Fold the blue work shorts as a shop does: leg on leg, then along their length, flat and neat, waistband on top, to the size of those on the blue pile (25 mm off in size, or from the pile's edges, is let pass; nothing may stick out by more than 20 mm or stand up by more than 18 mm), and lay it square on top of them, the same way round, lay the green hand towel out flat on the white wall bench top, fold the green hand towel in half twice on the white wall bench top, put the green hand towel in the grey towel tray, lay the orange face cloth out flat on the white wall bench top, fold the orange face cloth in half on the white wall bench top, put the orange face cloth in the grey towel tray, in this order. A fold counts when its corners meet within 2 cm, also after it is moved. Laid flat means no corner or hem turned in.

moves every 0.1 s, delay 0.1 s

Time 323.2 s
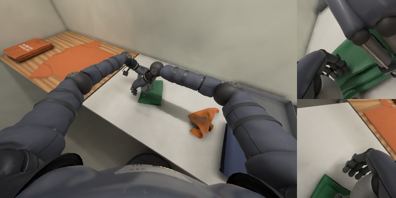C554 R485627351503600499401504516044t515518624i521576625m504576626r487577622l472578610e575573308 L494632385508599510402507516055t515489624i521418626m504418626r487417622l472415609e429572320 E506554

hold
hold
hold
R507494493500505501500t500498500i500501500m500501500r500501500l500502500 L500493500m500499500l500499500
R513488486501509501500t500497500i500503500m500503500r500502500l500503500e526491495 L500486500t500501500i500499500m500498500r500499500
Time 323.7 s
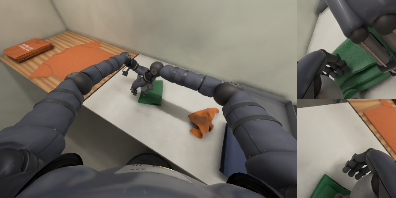C554 R485627351503600499402503517044t515518624i521576625m504576626r487577622l472579610e577572308 L494632385509599509402507516056t515489624i521417626m504418626r487416622l473415609e429571320 E506554

R517487482501511502500r500502500e530488494 L501484500l500499500
R515488481500511503500t500497500i500503500m500503499r500503500l500503500e528492492 L501488498t500502500i500498500m500498500r500498500l500499500
R514491482500512502500i500502500e525496491 L500492498l500499500
R512493483499513502500t500496500i500503500m500503500r500504500l500503500 L499495497500500501500i500498500l500498500
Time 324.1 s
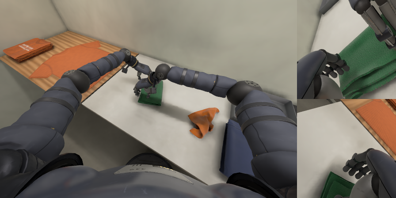C554 R492621343500600500406500533050t515514624i521579625m504579625r487580622l472582610e589569304 L494626385509599509402507516059t515490624i521416626m504416626r487415622l472413609e427569320 E506554

R512494482498515502500t500497500 L499497493m500499500l500499500
R512495481498516503500t500496500i500504500m500504500r500504500l500503500 L500497488500500501500t500501500m500499500r500499500l500499500e486496497
R511496482499515503500 L500497484e484496497
R509497484499515502500t500497500i500503500m500503500r500503500l500503500 L499498484500500501500t500501500m500499500e483497495
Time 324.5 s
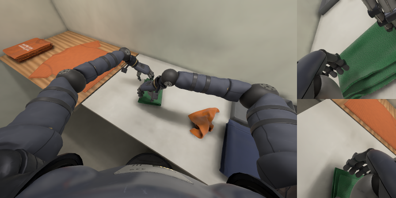C554 R497619335496600499415497553057t515511624i521583625m504583625r487584622l472586610e597569300 L494625381507599509401506516062t515492624i521415626m504415625r487414622l472412609e422567319 E506554

R508498487499516502500i500502500m500502500 L499500484e485498496
R507500489499516502500t500497500i500503500m500503500r500503500l501503499 L499502484
R508500491499515502500t500497500i500503500 L499504483
R507500492500515502500t500497500i500503500m500503500r500503500l500503499 L499505483
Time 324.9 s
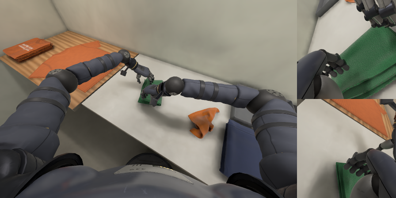C554 R501618330492600499430495571063t515508624i521586625m504586625r487587622l472589609e601573296 L493625374507599509401505516063t515492624i521415626m504414625r487414622l472411609e415567317 E506554

R505500493500516503500t500497500i500503500m500503500r500503500l500502500 L499506486
R504501494500516503500l500502500 L499507491
R505503494500515502500 L500513496
R505504494501514502500 L500517499
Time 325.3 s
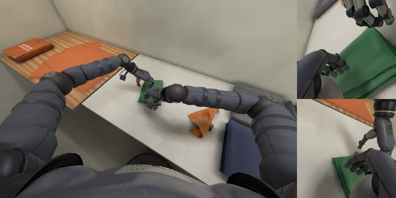C554 R503618328488599502449493586069t514505624i521589625m504589625r487590622l473591609e602578294 L493628369507599509401505516063t515492624i521415626m504414625r487414622l472411609e413569316 E506554

R503503496501509502500 L500512500
hold
hold
hold
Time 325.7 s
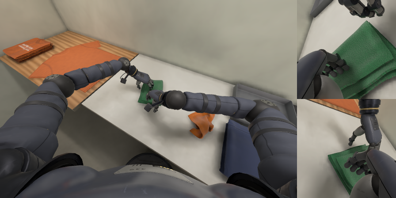C554 R504619326486599504459491591070t514505624i521589625m504589625r487590622l473592608e601580293 L493632369507599509401505516063t515492624i521415626m504414625r487414622l472411609e413571315 E506554

L501500499t500497500m500501500r500505500l500506500
L502501499500500499500t500490500i500503500m500503500
L502501499t500497500i500500499m500501500
L502500500500500499500t500488499i500506499m500504499r500503500l500502499
L503500500t499500500i500502500m500503500l500501500
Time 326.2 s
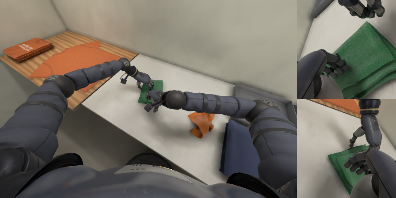C554 R504619326487599504459491591070t514505624i521589625m504589625r487590622l473592608e601580293 L494632368508599509401506516055t515486624i521416625m504416625r487418622l472417609e413571315 E506554

L503500499500500499500t500496500i500503500m500502500r500503500l500502500
L503500499t501484497i500510499m500506499r500504500l500504500
L502500499500500499500t503469492i499517498m500509498
L503500500t503465489i499520497m500512498r500504500l500504500
